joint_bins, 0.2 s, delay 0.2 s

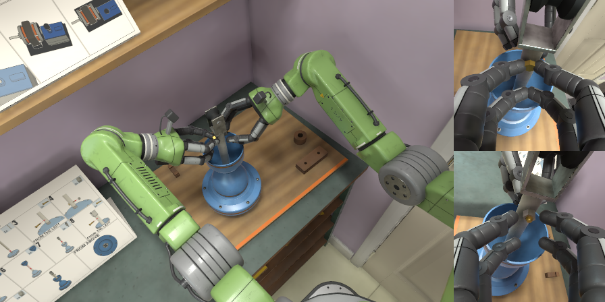R joints 5 -22 86 49 93 -107 36, 557 -26 1157, 31 83 -47, 92 -13 37, 23, tips 19 -19 146, 18 19 146, -18 19 146, -18 -19 146. L joints 4 20 63 24 125 -153 80, 559 34 1157, -21 -81 -55, -97 14 17, 6, tips 18 11 146, 18 -11 146, -18 -6 145, -18 3 145. Torso joints 803. Base. Camera 130 231 1786, 50 -28 -82, -63 -77 -12

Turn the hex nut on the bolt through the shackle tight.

128 120 130 133 125 138 111 27 128 129 129 128 127 129 128 127 129 128 129 129 127 135 122 123 141 114 148 0 128 128 128 128 128 128 128 128 128 128 128 128 128 128 128 128
